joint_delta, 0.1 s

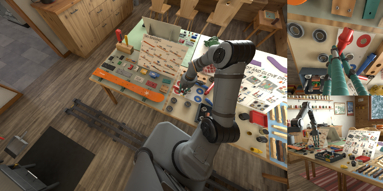R joints 6 -44 43 112 -19 32 -112, 498 167 86, 1 -10 -99, 49 87 -8, 29. Torso joints 814. Base. Camera -10 205 827, 35 25 -90, 58 -81 0

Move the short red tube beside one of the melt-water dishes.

R547450481613496398564486 B500500500
